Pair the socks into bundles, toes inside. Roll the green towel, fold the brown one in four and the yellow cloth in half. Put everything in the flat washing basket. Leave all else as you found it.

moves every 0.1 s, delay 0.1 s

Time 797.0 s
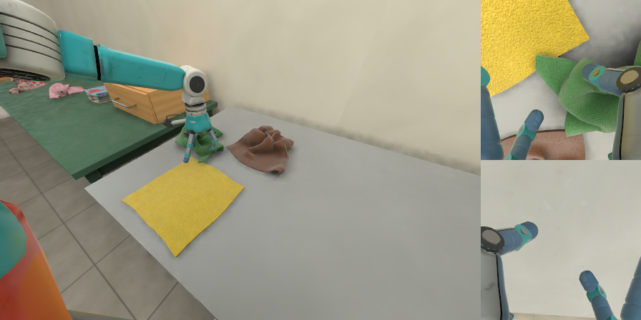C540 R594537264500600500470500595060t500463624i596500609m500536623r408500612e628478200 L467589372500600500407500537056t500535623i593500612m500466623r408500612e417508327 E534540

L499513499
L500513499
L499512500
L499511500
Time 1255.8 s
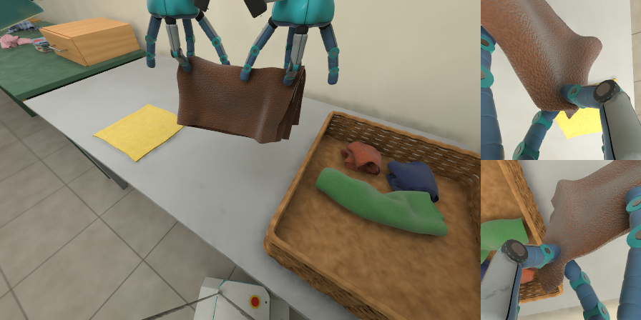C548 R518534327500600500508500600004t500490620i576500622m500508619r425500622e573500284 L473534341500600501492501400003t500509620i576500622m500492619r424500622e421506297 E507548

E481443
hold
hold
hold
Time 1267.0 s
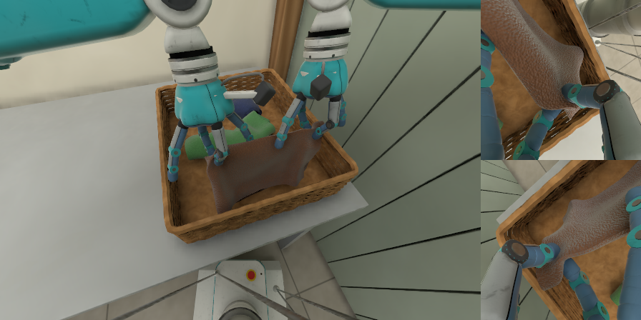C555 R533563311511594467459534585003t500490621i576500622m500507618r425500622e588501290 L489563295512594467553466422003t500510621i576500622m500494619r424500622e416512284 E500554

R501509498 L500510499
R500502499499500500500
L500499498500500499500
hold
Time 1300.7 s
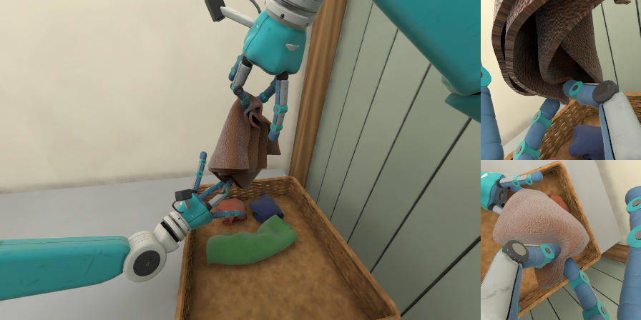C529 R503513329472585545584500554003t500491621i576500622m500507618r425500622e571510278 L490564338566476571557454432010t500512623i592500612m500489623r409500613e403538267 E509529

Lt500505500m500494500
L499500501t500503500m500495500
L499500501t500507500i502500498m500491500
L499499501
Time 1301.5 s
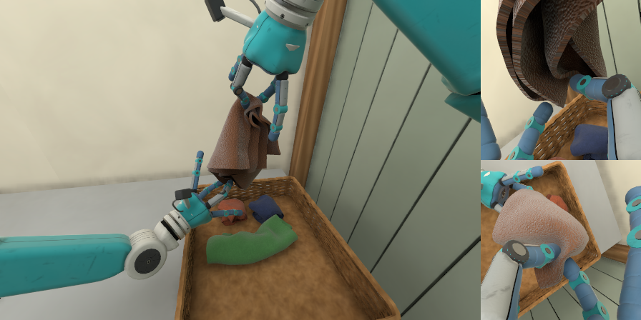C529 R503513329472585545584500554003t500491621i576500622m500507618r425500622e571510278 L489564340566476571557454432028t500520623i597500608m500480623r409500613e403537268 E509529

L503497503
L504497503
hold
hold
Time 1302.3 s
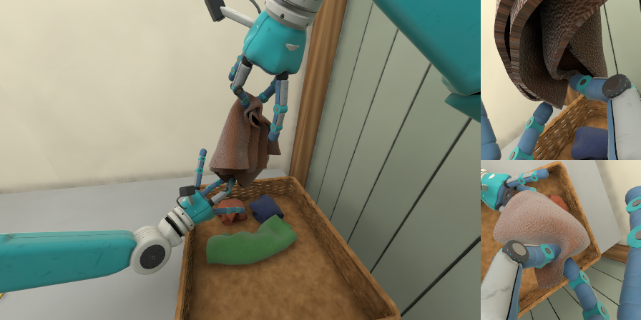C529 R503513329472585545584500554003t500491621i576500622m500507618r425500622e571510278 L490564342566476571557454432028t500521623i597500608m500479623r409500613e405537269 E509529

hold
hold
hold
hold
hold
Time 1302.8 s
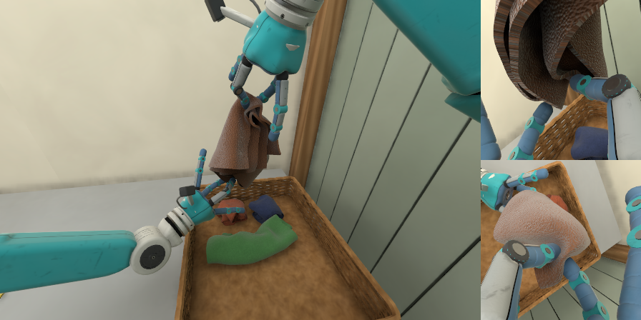C529 R503513329472585545584500554003t500491621i576500622m500507618r425500622e571510278 L490564342566476571557454432028t500521623i597500608m500479623r409500613e405537269 E509529

hold
L499497501r495500496
L498495502t500496498i498500501m500505498r496500496
L498495502t500492497i495500504m500511496r499500499
L499497502t500489495i495500504m500515493r503500502
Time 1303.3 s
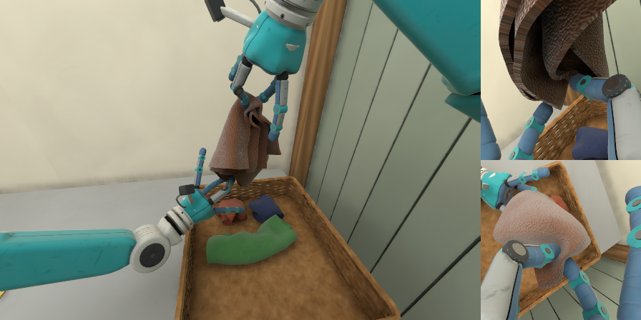C529 R503513329472585545584500554003t500491621i576500622m500507618r425500622e571510278 L490563342566476571557454432024t500519622i595500609m500482622r407500611e404537269 E509529

Li495500504r505500504
L500498499t500496499i495500504m500506498r504500503
Lt500501502i495500504m500498502r503500502
Lt500496499i494500504m500506498r501500500
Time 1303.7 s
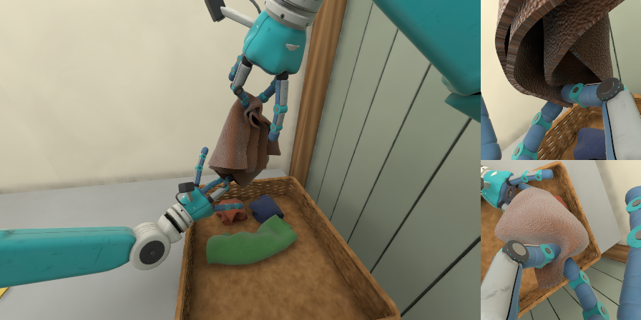C529 R503513329472585545584500554003t500491621i576500622m500507618r425500622e571510278 L490563343566476571557454432004t500510619i589500614m500493617r413500616e404537270 E509529

Lt500486492i494500504m500518488r499500499
Lt500482488i494500503m500523483r498500499
Lt500483489i494500503
Li494500503m500522483r498500499
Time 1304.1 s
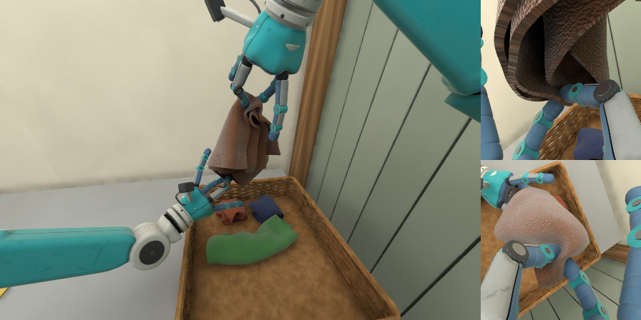C529 R503513329472585545584500554003t500491621i576500622m500507618r425500622e571510278 L490563343566476571557454432000t500508619i582500618m500495617r416500618e404537270 E509529

Lt500483488
Li496500502
Li497500502
hold
Lm500523482
hold
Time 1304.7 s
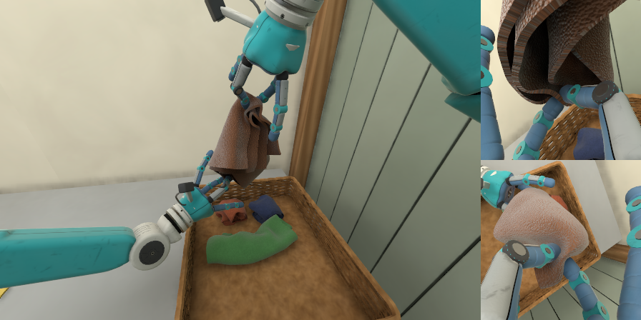C529 R503513329472585545584500554003t500491621i576500622m500507618r425500622e571510278 L490563343566476571557454432000t500508620i576500622m500494618r415500618e404537270 E509529

Li499500500
hold
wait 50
R505499499501498501500 L492492496498501505500
R511499499502496502500 L485486492497503510500
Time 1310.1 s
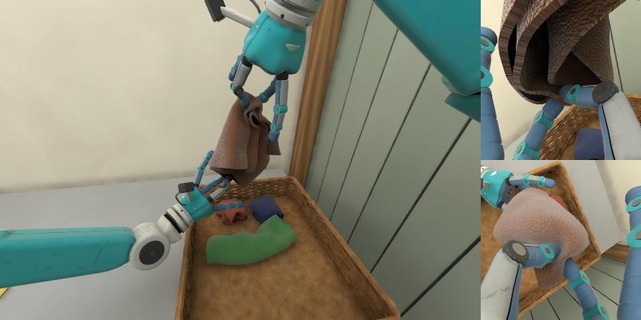C529 R504514329470584545584500555003t500491621i576500622m500507618r425500622e572511277 L489562342567479571558455432000t500508620i575500622m500495618r415500618e401536269 E509529

R513499499502496503500 L482483490496505513500t500482488
R512498499502496503500 L483482491496505513500
R512499500502496503500 L484482491497505512500
R511499500503496503500 L486483492497504512500t500482487m500524481e474485492
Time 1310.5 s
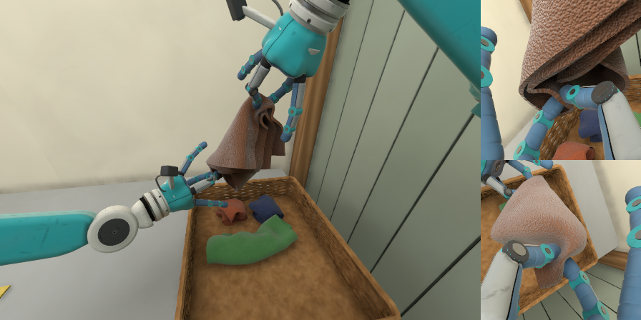C529 R509513330464581546580502560003t500490621i576500622m500507618r425500622e578514275 L482555338575496567561462430000t500507620i575500622m500494619r415500618e386529266 E509529

R510500499503496503500 L488484492497504512500
R509500498502496503500 L491483493497504511500e482486496
R510500499502496503500 L494482493497505510500e481470514
R510500500502496503500 L496480494497505511500e481450531
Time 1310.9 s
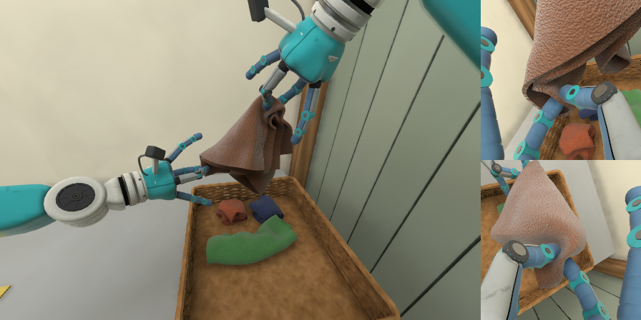C529 R513514330458578546577503564003t500490621i576500622m500507618r425500622e582516273 L478550336578510562562468428000t500508620i575500622m500494619r415500618e380525264 E509529

R510501500502495503500 L496481495497505512500e486439537
R510500500503495503500 L496482495497504512500e493440534
R510501499503495504500 L497482495496504512500e498442529
R510502499503495504500 L498481494496504512500e502445524
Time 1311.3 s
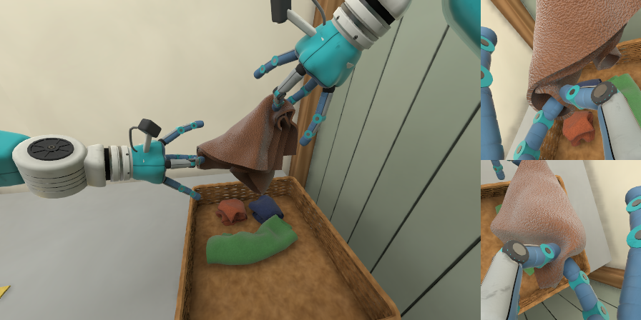C529 R517515330452575546572504569003t500490621i576500622m500506618r425500622e587519269 L476543333578527556562476425000t500507620i575500622m500494619r415500618e373501277 E509529

R510503499503495504500 L498480495496504512500
R510504499503495503500 L499481495496505512500
R510504500503495503500e506503494 L499480495497505512500e514441517
R509505499503495504500 L500480495497504512500e521437516
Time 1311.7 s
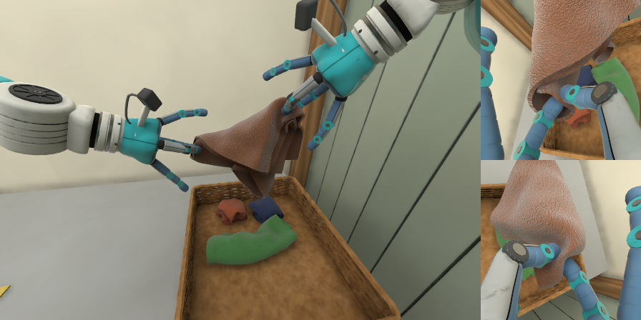C529 R521516330444570545566505575003t500490621i576500622m500506618r425500622e591522265 L476536331576544548560482422000t500507620i575500622m500494619r415500618e375478286 E509529

R509506499503495504500 L500479496496504512500e526435512
R509506499503495503500 L501479495496505512500e531435508
R507505499503495503500 L500479495497505513500e535436503
R505507498502495504500 L500479495497504513500e537440498
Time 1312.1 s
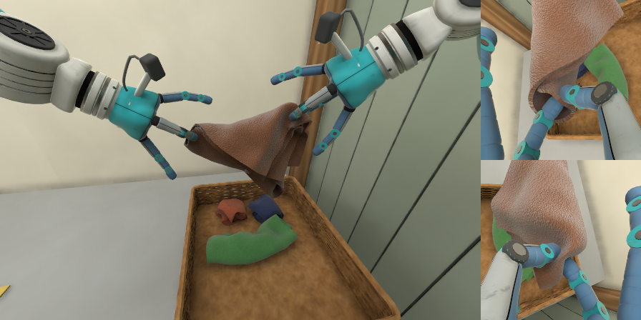C529 R525519330437565543560505580003t500490621i576500622m500506618r425500622e595525261 L476528328570559541557489419000t500507620i575500622m500494619r415500618e385451291 E509529

R505507498503495504500 L501479495496504512500e538446494
R504506498503495503500 L501478495497504512500
R502506497503494503500 L502478496497504513500
R500507497503493504500 L504479495496504513500
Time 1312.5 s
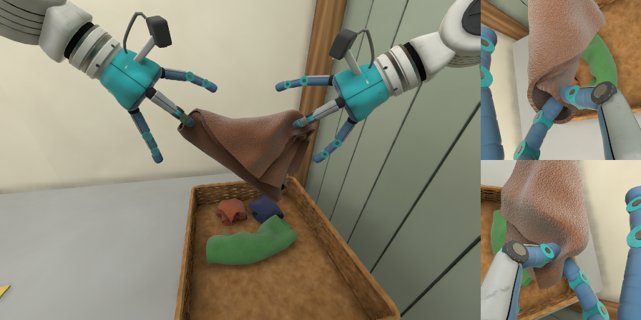C529 R526523330430559540552504585002t500490621i576500622m500506618r425500622e597529256 L476519326558574532553495415000t500507620i575500622m500494619r415500618e404423287 E509529

R500507497503494504500m500478483 L505481496497504511500
R500505497502496503500 L507485497497504508500
R500504498502497502500 L507488497497503506500
R500504499502496502500t500520486 L505488497498502507500e510491493
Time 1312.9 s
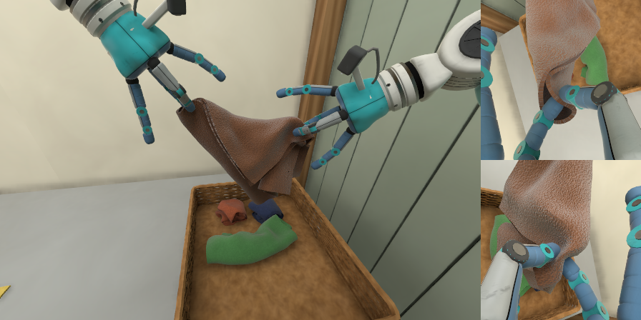C529 R526526329425555537546504589002t500490621i576500622m500506617r425500622e597530253 L478514325550582526549498413000t500507620i575500622m500494619r415500618e413415283 E509529

R501506498502495503500 L506485497498503510500e506492494
R501508497503495504500 L510480497498503513500e507493495
R500509496504494504500 L514478497497504513500e509495497
R500510496504493504500 L516478497496504512500e511498500
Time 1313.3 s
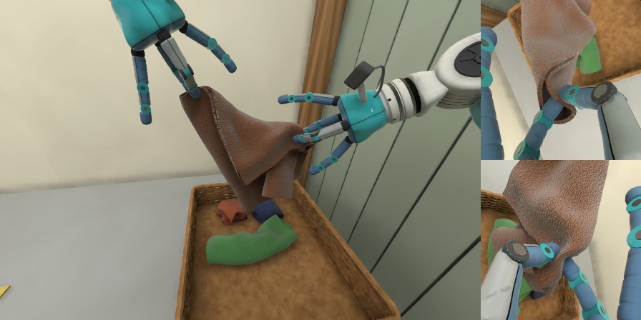C529 R527529328420550533540503592002t500490621i576500622m500506617r425500622e597532251 L481508324538590521545502411000t500507620i575500622m500494619r415500618e417411281 E509529

R501511497503494504500 L516477497496504512500e512500502
R501511497503494504500 L516479497497504512500e513502504
R501507498502496503500 L511485497498503508500
R500501499 Lm500525480
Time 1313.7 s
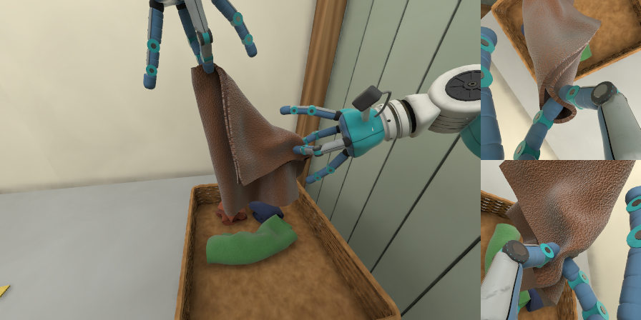C529 R527534327414543528531501595002t500490621i576500622m500505617r425500622e596535248 L488499323522597514539505408000t500507620i575500622m500494619r415500618e423410281 E509529

hold
L499499499
hold
hold
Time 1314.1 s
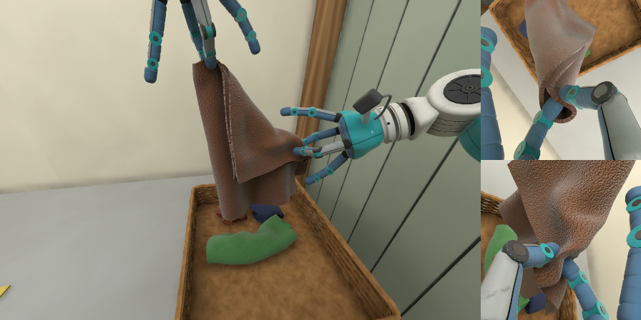C529 R527534327414543528531501595002t500490621i576500622m500505617r425500622e596535248 L488498323522597514538504408000t500507620i575500622m500494619r415500618e423411282 E509529

hold
hold
hold
hold
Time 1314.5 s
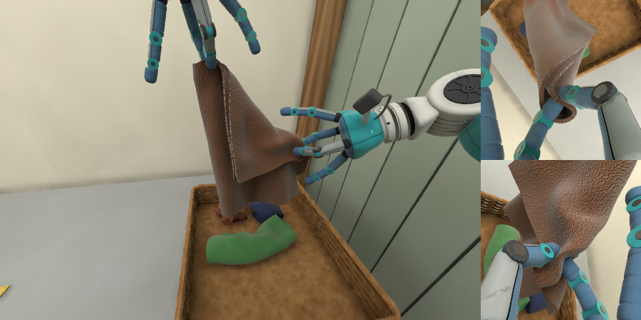C529 R527534327414543528531501595002t500490621i576500622m500505617r425500622e596535248 L488498323522597514538504408000t500507620i575500622m500494619r415500618e423411282 E509529

hold
hold
hold
hold
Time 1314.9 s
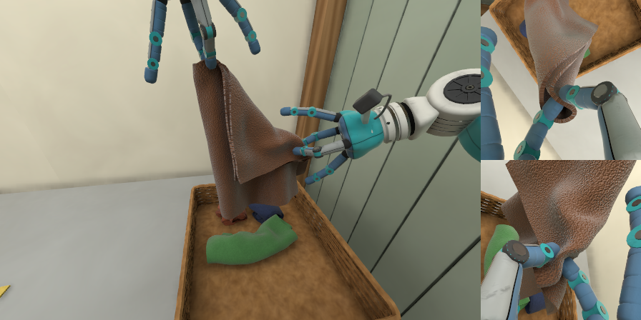C529 R527534327414543528531501595002t500490621i576500622m500505617r425500622e596535248 L488498323522597514538504408000t500507620i575500622m500494619r415500618e423411282 E509529

hold
hold
hold
hold
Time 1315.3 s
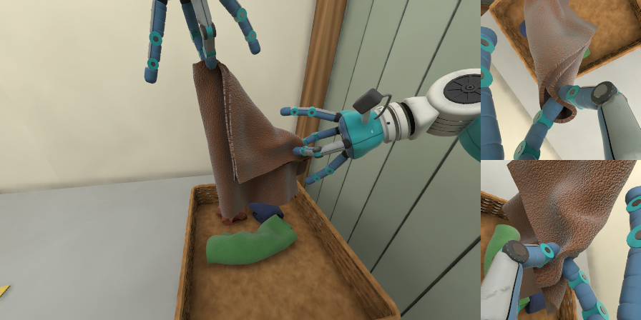C529 R527534327414543528531501595002t500490621i576500622m500505617r425500622e596535248 L488498323522597514538504408000t500507620i575500622m500494619r415500618e423411282 E509529

hold
hold
hold
hold
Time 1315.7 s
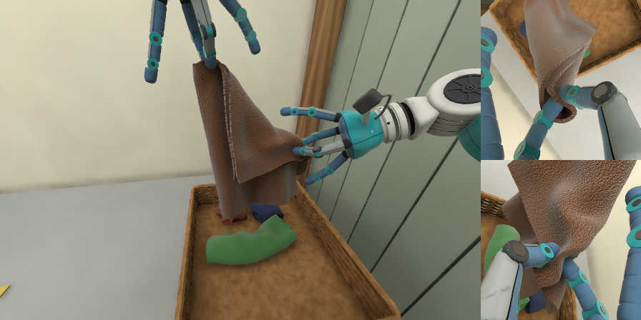C529 R527534327414543528531501595002t500490621i576500622m500505617r425500622e596535248 L488498323522597514538504408000t500507620i575500622m500494619r415500618e423411282 E509529

hold
Rt500515490i499500500m500485490
Rt500511494m500490495r501500500
Rt500509495i502500499m500493497r498500499
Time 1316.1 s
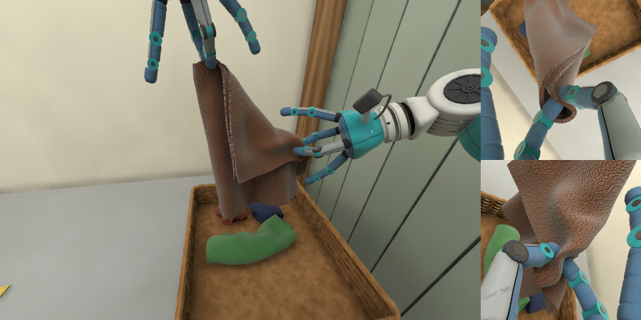C529 R527534327414543528531501595003t500489621i575500622m500506618r425500622e596535248 L488498323522597514538504408000t500507620i575500622m500494619r415500618e423411282 E509529

Rt500501498i511500494m500502501r489500494
Rt500492500i519500488m500512504r484500491
Rt500490501m500515505r485500491
Rt500490501i512500491m500515504r488500491
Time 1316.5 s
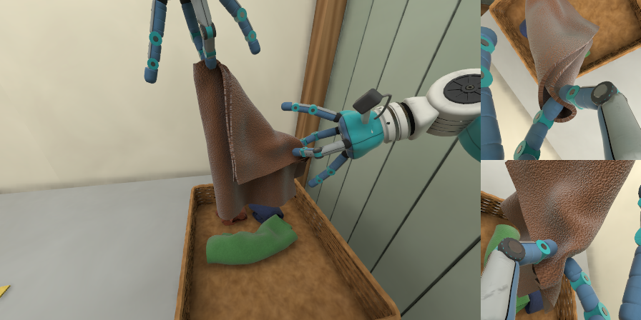C529 R527534327414543528531500595014t500484622i587500615m500512621r413500616e596535248 L488498323522597514538504408000t500507620i575500622m500494619r415500618e423411282 E509529

Rt500495501m500508502r493500494
Rt500499500
Rt500499500r498500498
R502498498t500497500m500503500r498500498
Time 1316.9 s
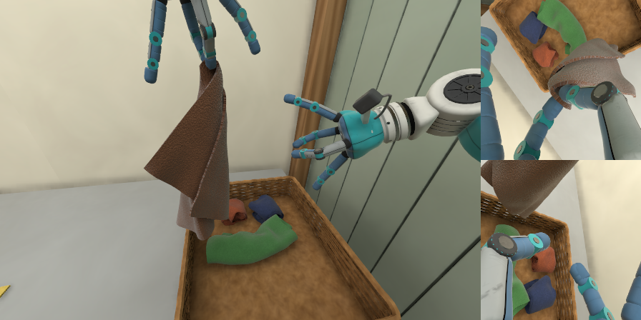C529 R527534327414543528531500595031t500477623i596500609m500522623r407500612e596535248 L488498323522597514538504408000t500508620i575500622m500494619r415500618e423411282 E509529

R504496497t500499500m500501500r498500498
R507494497t500495500m500506500r498500498
R510494496t500498500m500502500r496500496
R511497494501500502500t500496500m500505500
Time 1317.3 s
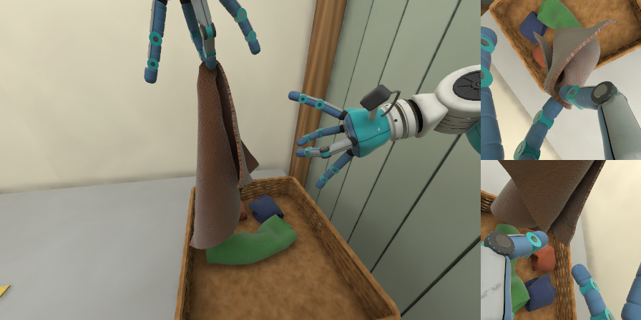C529 R529533327414543528531500595038t500474623i596500609m500526623r409500613e597535247 L488498323522597514538504408000t500508620i575500622m500494619r415500618e423411282 E509529

R511500493502499505500t500499500m500501500
R511503493502500507500t500498500m500503500
R511506492502500508500
R511510490503500508500
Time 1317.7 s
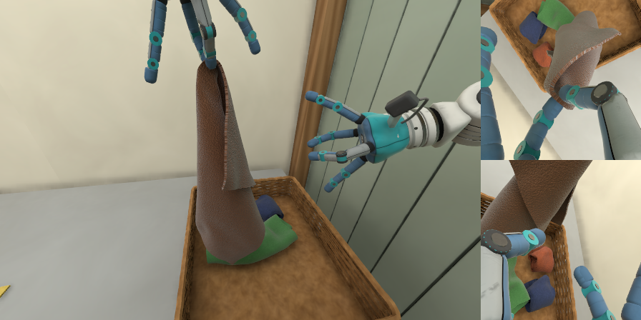C529 R534533324411535529531501595043t500472623i596500609m500528623r408500612e599537243 L488498323522597514538504408000t500508620i575500622m500494619r415500618e423411282 E509529

R511512489503500507500
R508509491502500505500
hold
hold
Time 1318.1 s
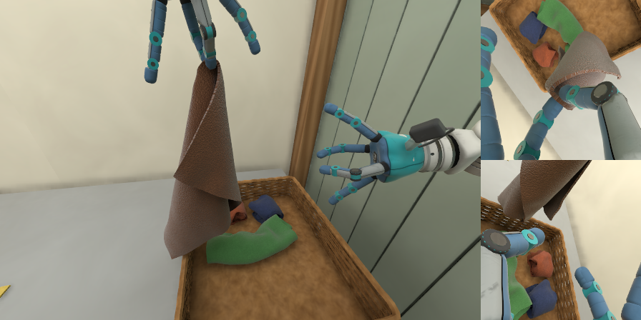C529 R538538321408526530531500595045t500471623i596500609m500529623r408500612e598541235 L488498323522597514538504408000t500508620i575500622m500494619r415500618e423411282 E509529

R500499499
hold
hold
hold
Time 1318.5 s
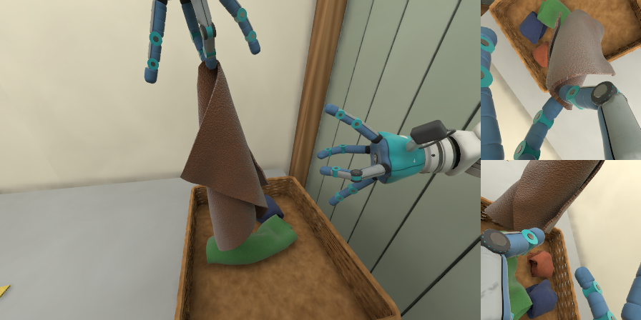C529 R538538321408526530531500595045t500471623i596500609m500530623r408500612e598541235 L488498323522597514538504408000t500508620i575500622m500494619r415500618e423411282 E509529

hold
hold
hold
hold
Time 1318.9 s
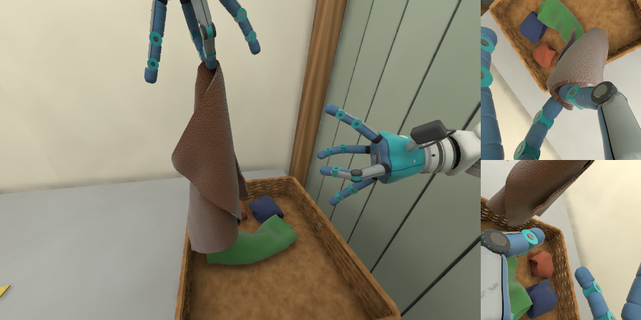C529 R538538321408526530531500595045t500471623i596500609m500530623r408500612e599541235 L488498323522597514538504408000t500508620i575500622m500494619r415500618e423411282 E509529

hold
hold
hold
hold
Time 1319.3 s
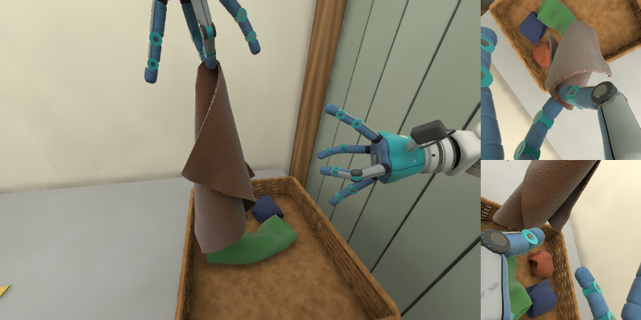C529 R538538321408526530531500595045t500471623i596500609m500530623r408500612e599541235 L488498323522597514538504408000t500508620i575500622m500494619r415500618e423411282 E509529

hold
hold
hold
hold
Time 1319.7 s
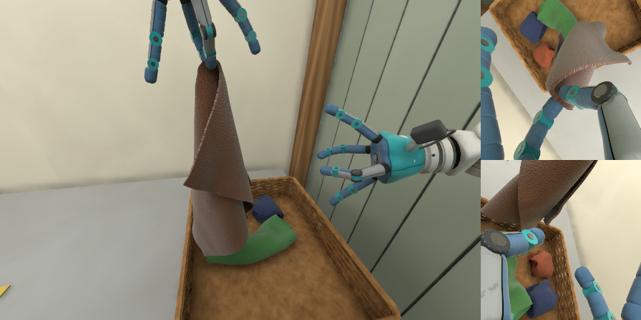C529 R538538321408526530531500595045t500471623i596500609m500530623r408500612e599541235 L488498323522597514538504408000t500508620i575500622m500494619r415500618e423411282 E509529

hold
hold
hold
hold
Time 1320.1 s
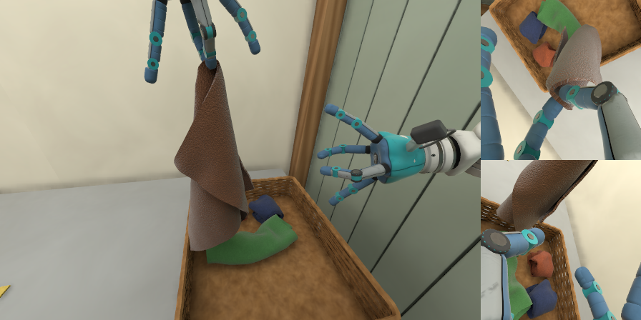C529 R538538321408526530531500595045t500471623i596500609m500530623r408500612e599541235 L488498323522597514538504408000t500508620i575500622m500494619r415500618e423411282 E509529

hold
hold
hold
hold
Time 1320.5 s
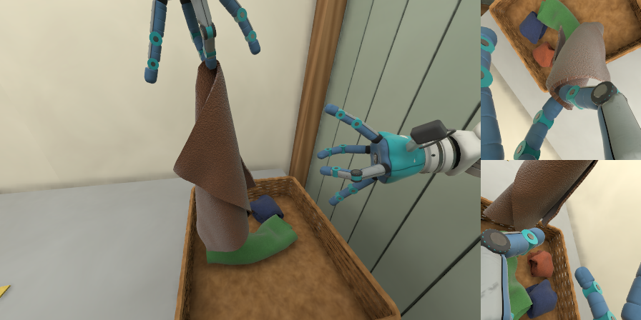C529 R538538321408526530531500595045t500471623i596500609m500530623r408500612e599541235 L488498323522597514538504408000t500508620i575500622m500494619r415500618e423411282 E509529

hold
hold
hold
hold
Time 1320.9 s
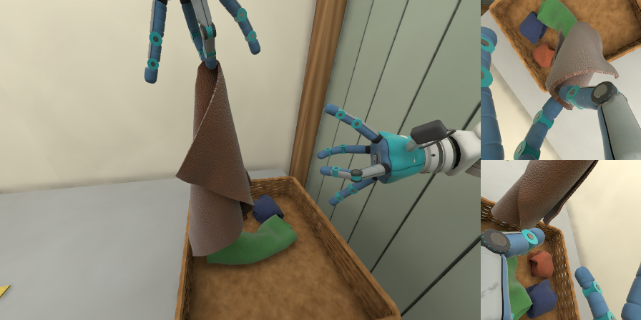C529 R538538321408526530531500595045t500471623i596500609m500530623r408500612e599541235 L488498323522597514538504408000t500508620i575500622m500494619r415500618e423411282 E509529

hold
hold
hold
hold
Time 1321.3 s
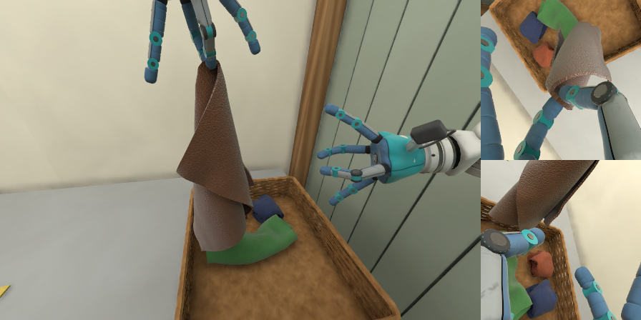C529 R538538321408526530531500595045t500471623i596500609m500530623r408500612e599541235 L488498323522597514538504408000t500508620i575500622m500494619r415500618e423411282 E509529

hold
hold
hold
hold
